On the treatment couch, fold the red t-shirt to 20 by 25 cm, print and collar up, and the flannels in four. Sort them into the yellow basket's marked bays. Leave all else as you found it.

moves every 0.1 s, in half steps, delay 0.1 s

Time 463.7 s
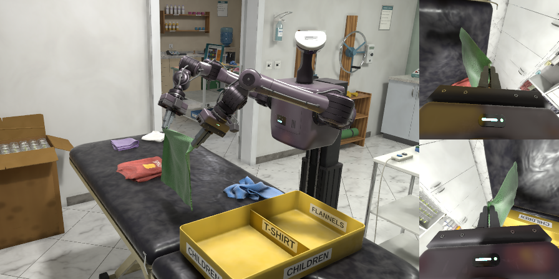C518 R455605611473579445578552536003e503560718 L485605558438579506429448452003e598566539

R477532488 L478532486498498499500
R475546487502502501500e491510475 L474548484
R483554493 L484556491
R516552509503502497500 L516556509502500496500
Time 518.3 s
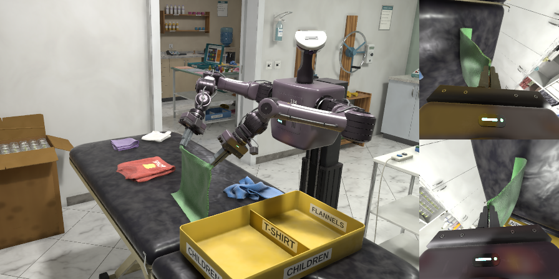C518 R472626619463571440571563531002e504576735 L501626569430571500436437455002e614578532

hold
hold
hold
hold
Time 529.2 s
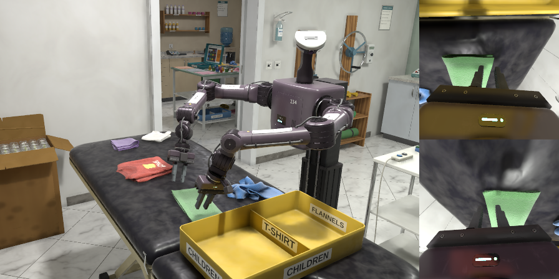C518 R467668624488590458593525528031e499587722 L492666563465593514414475456024e588587541

R520484498495526496504 L522470494
R523484497495530496500 L523474497e514484493
R524486495496534494504 L521476496
R522488494496536494500 L521478496
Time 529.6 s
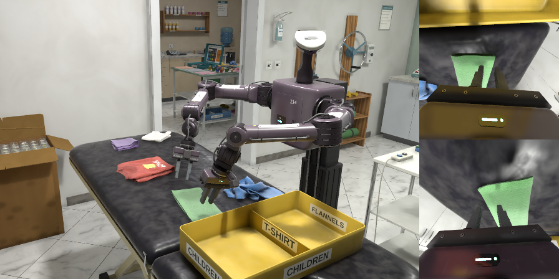C518 R471665623483589459597522507039e499587724 L496660561465593515414475456024e593584538

R520490493496536494503e496496485 L520480498
R519492491495536496500 L520480500
R520494489495534496504 L521480502
R517498490496532494500 L519480506
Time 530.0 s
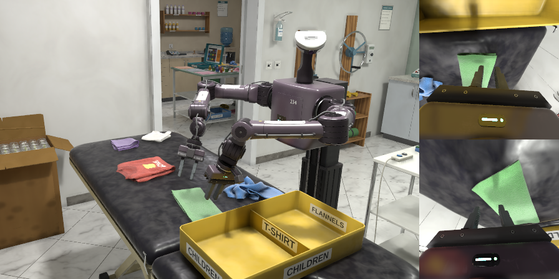C518 R475663622475589461596518479046e499586722 L500655561465593515414475456024e597582537

R516498489496530494503 L517480505
R514498487497528497500 L517480507502498501500
R515500485497528497504 L517480507504496502500
R516500483495528496500 L517480507503494503500
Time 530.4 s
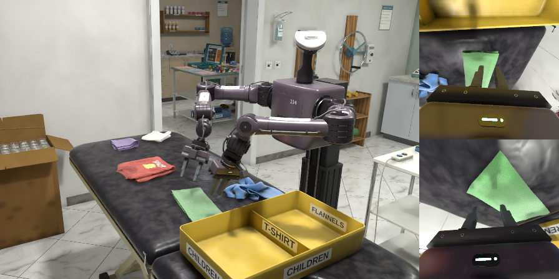C518 R478663619470589465590514458053e498588717 L504651562465592515415475455024e600581535

R515502480495528496503 L518482510503494503500
R516502478497528497500 L517482512505492504500
R517502477497528497504 L516482509507490505500
R517504475497528497500e496502448 L516482509507488505500
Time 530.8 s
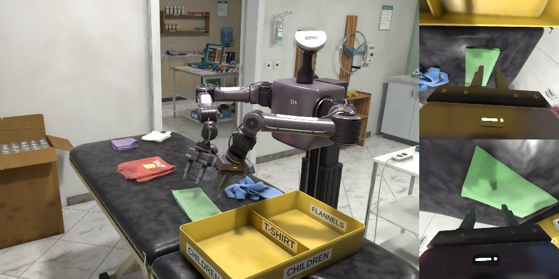C518 R481663614466589470579509439060e497589709 L507647564461591516418474449024e605580534

R518506473495528496503e501498446 L516482509508486508500
R519506471495528496500e502504444 L515484511508486508500e527504492
R519506471497528497504 L515484511508486508500
R519508471497528497500 L512482512509484508500
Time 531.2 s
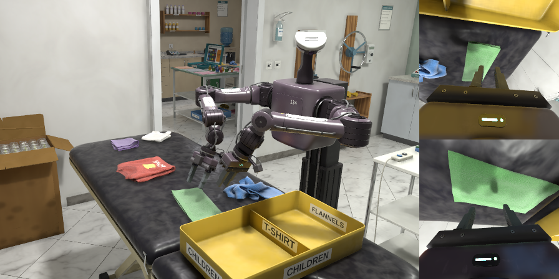C518 R485665607462589475564505423067e497590698 L510644565455588516425473439024e612582532

R520512469495528496503 L512486512509484508500
R517510470495526496500 L512486512508484508500
R514510473497522497500 L510488511508486508500
R511508479499518497500 L509492510506488507500
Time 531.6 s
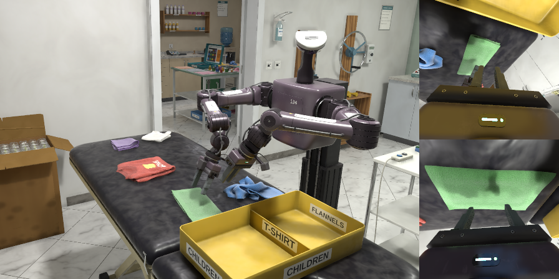C518 R489668600461590481547501412070e499592686 L513641567447583516435473429024e618583531

R511506485498514499500 L508494508504490506500
R507502494
R502500501
L500498504
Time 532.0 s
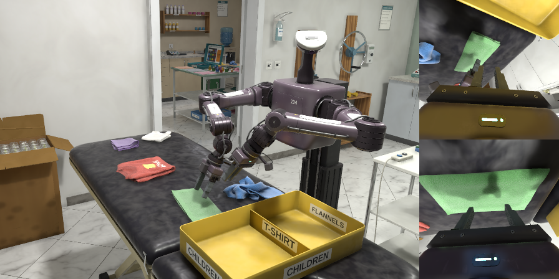C518 R490669597460590483539500408070e501593679 L514640568444581515440472425024e622584530

hold
hold
hold
R496520500
R490542498498502499500
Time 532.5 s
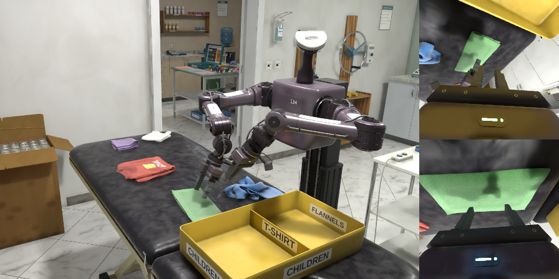C518 R490669597460590483539500408070e501593679 L514640568444581515440472425024e622584530

R490552498
R491546496
R496528500
hold
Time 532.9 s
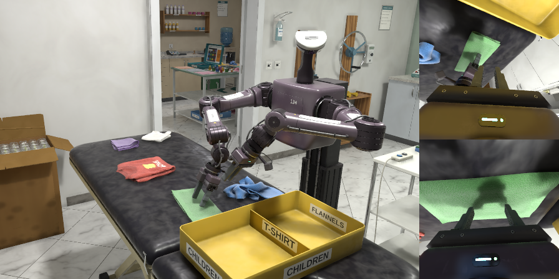C518 R488679596460590483539500408070e502599678 L514640568444581515440472425024e622584530

hold
hold
hold
hold
hold
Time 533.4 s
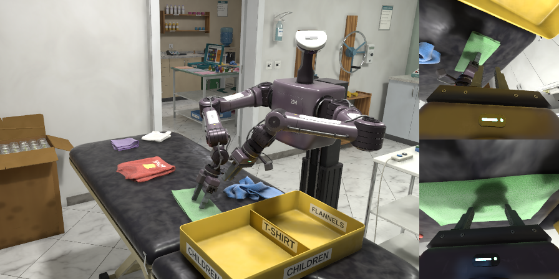C518 R488680596460590483539500408070e502599678 L514640568444581515440472425024e622584530

R498500504
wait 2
R501500503
hold
R501502503
R501504503
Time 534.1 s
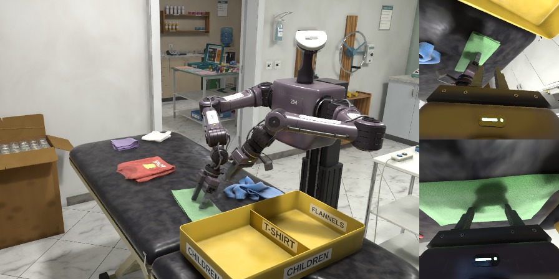C518 R487680596460590483539499408070e502599679 L514640568444581515440472425024e622584530

R501504503
R501504503
hold
R501506503
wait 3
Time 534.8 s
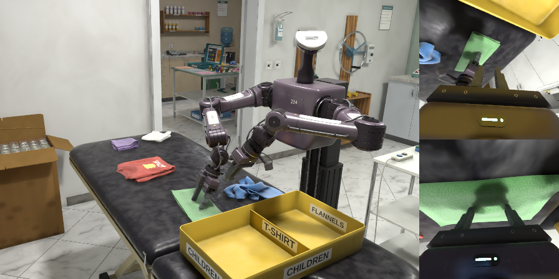C518 R487681596460590483539500408070e502599678 L514640568444581515440472425024e622584530

hold
R501504503500500500496
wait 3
R501506503501500498497
hold
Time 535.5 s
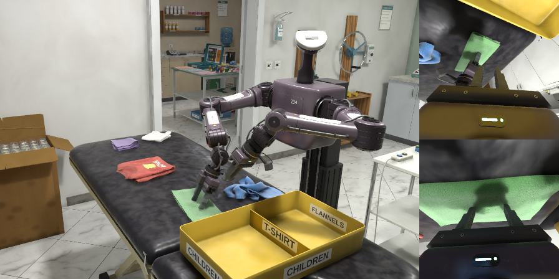C518 R487681596460590483539500408064e502599678 L514640568444581515440472425024e622584530

R501504503500500500496
hold
R500506504500500500497
hold
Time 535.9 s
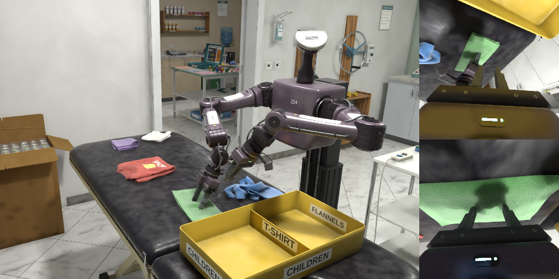C518 R487681596460590483539500408058e502600678 L514640568444581515440472425024e622584530

R502504505501500498496
hold
R501506503500500500497
hold
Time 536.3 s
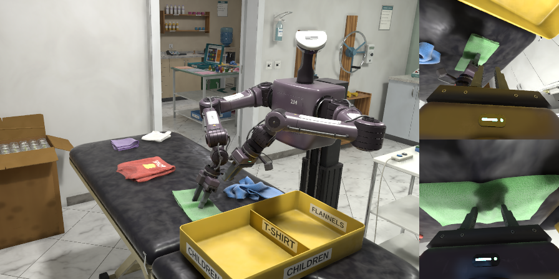C518 R487681596460590483538500408051e502600678 L514640568444581515440472425024e622584530

R503506503500500500496
hold
R501506503501500498497
hold
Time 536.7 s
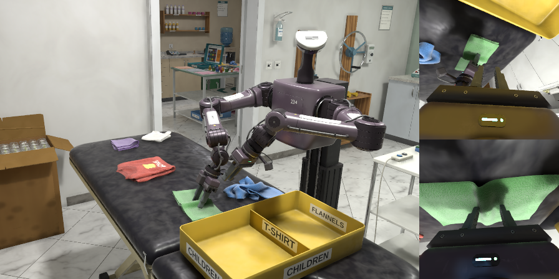C518 R487681596459590483538500408045e502600678 L514640568444581515440472425024e622584530

R501506503501500498496
hold
R501506503500500500497
hold
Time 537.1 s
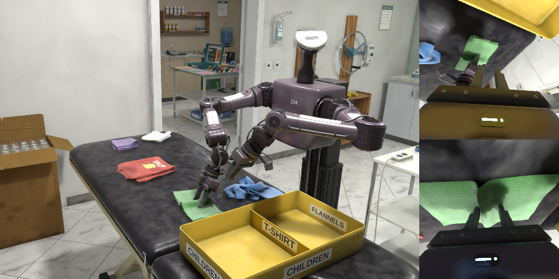C518 R487681596460590483538500408039e502600678 L514640568444581515440472425024e622584530

R502506505500500500496
hold
R501506503501498498497
hold
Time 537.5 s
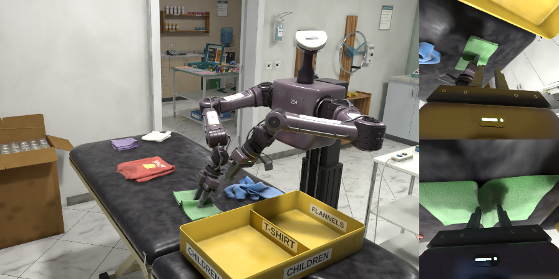C518 R487681596460590483538500408033e502600678 L514640568444581515440472425024e622584530

R502506505500500500495
hold
hold
hold
R501506503501500498493
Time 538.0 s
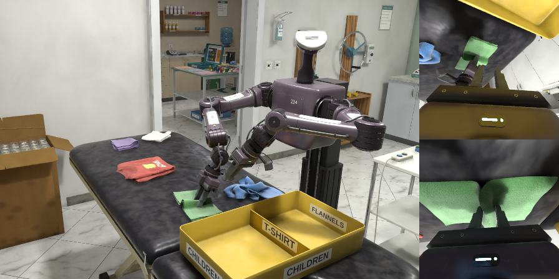C518 R487681596459590483539500408029e502600678 L514640568444581515440472425024e622584530

hold
hold
hold
R502504505500500500490
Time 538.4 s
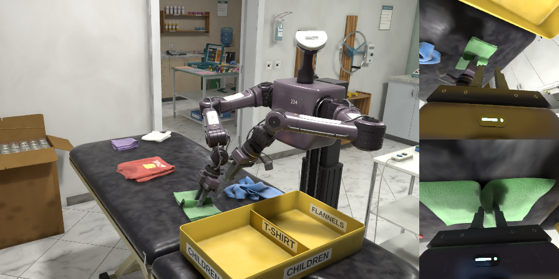C518 R487681596460590483539500408023e502600678 L514640568444581515440472425024e622584530

R502506505500500500490
R501506503501500498492
R501504503501500498492
R501506503500500500492
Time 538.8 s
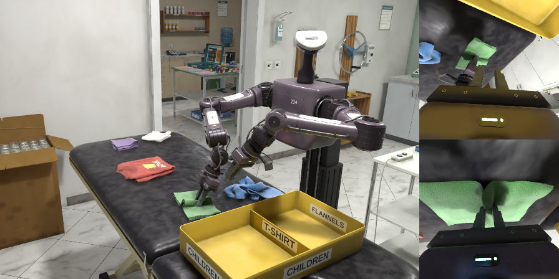C518 R488681596460590483539500408016e502600678 L514640568444581515440472425024e622584530

hold
R500506504500500500494
R500506504501500498494
R500506504501500498494
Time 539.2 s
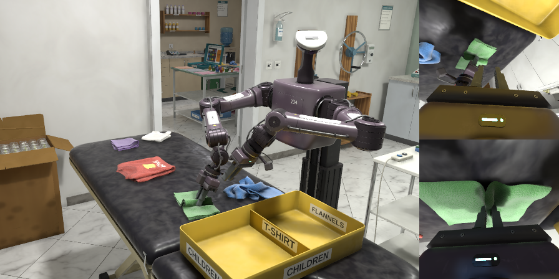C518 R488681596460590482539500408011e502600678 L514640568444581515440472425024e622584530

R500506504500500500494
R501508503500500500494
hold
hold
hold
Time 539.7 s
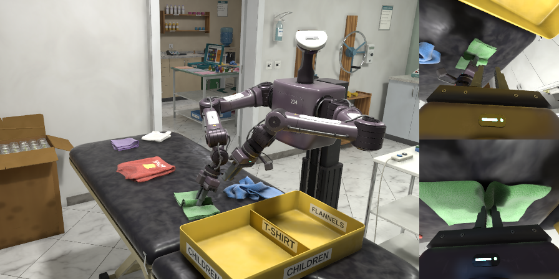C518 R487681596460590482539499408011e502600679 L514640569444581515440472425024e622584530

R501486503497500497500
R501464503493500495500
R500442500487502494500
R501430498483500493500 L503496503500500500500
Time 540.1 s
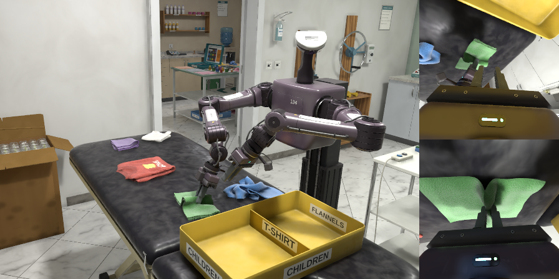C518 R487676596462590479539495408010e501599681 L514640568444581515440473425024e622584530

R501430494480500491500 L503496503
R498438490476500490500
R495446487471500487500e491494551
R493450482469500487500e493500551
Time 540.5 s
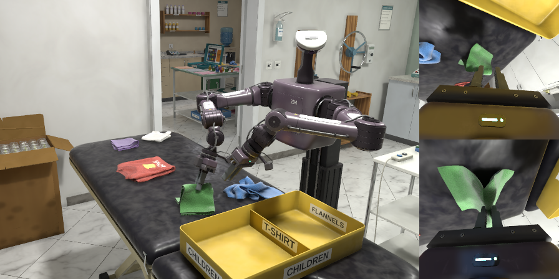C518 R487662593468588465538478410010e498595689 L514640568444581515440473425024e622584530

R493454480467500486500e497508549
R493462480466500488500e498516549
R493470480468500488500e500520546
R496476479469498487500
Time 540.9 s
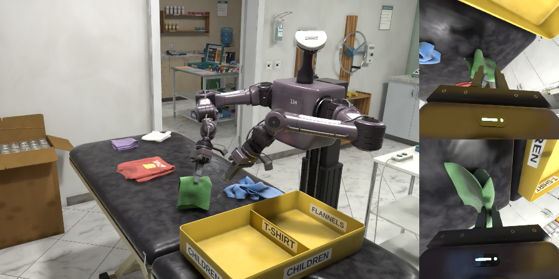C518 R485653589477580445534453418010e497596701 L514640568444581515440473425024e622584530

R497482477469498487500
R497484477471498487500
R497484477472498488500
R498486480474498489500
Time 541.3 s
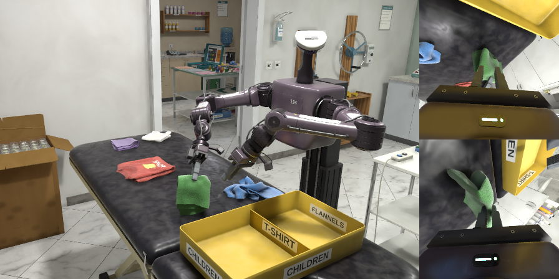C518 R484649583485568428529434431010e498602708 L514640568444581515440473425024e622584530

R499492482479498493500
R501496487485498496500
R502496494491498496500
hold
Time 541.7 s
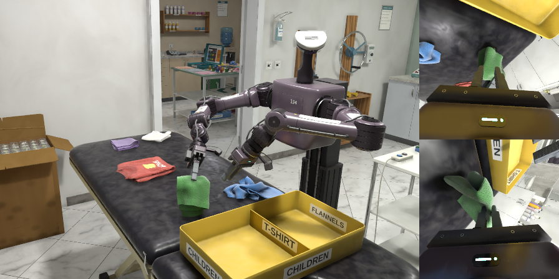C518 R484648579489558420527424441009e499606711 L514640568444581515440473425024e622584530

R502498501
hold
hold
R501498503498500499500
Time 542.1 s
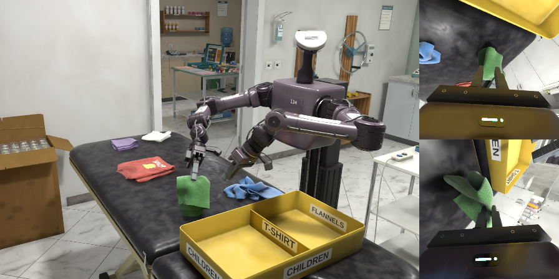C518 R484647579490558419527423442009e499606711 L514640568444581515440473425024e622584530

hold
hold
hold
hold
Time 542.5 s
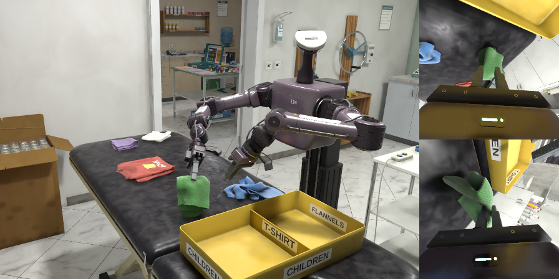C518 R483647579490558419526423442009e499607711 L514640568444581515440473425024e622584530

hold
hold
hold
hold
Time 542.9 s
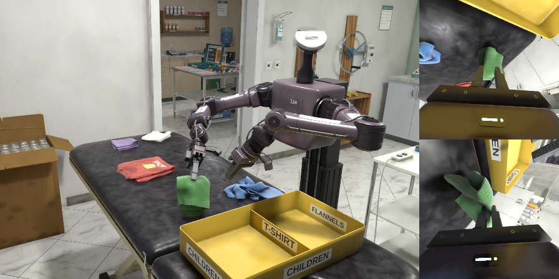C518 R483647579490558419526423442009e499607711 L514640568444581515440473425024e622584530

hold
hold
R498508514496498500500
R491518531494498499500
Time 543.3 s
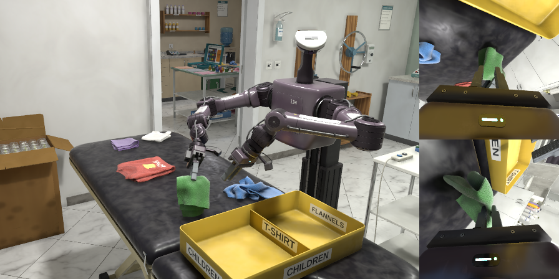C518 R483648579490557419527423442009e499607711 L514640568444581515440473425024e622584530

R481520550e508502543
R471514564e507492549
R467516571
R469518572
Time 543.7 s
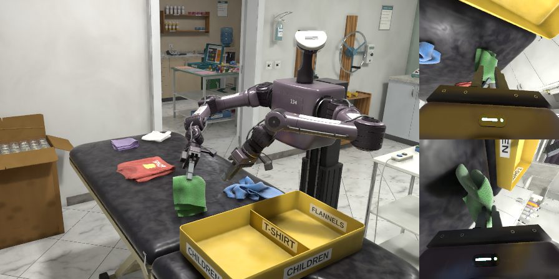C518 R478652591491556418527422444009e501607720 L514640569444581515440473425024e622584530

R470522570498500499500
R471528568
R470534565
R471536564
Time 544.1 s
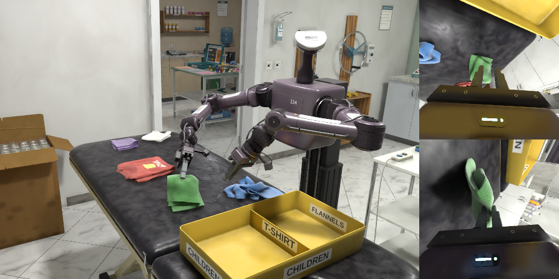C518 R471658606491556417527421444009e505607732 L514640569444581515440473425024e622584530

R471538562
R474540561e510496522
R474542561502500501500
R474542561506500502500
